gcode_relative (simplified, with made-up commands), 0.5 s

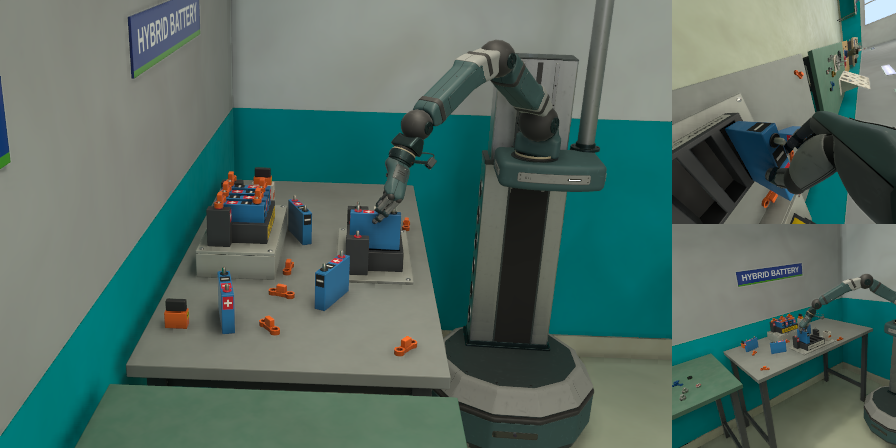R 615 -454 144, -14 -51 -85, 98 7 -20, 11, tips 17 28 124, 15 64 125, 6 45 63. Base. Camera 2449 -415 798, -93 -7 -35, -8 100 3

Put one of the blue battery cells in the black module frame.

G91 G1 X-0.2 Y0.3 Z-9.0 A0.0 B-0.2 C-0.2 S0.0
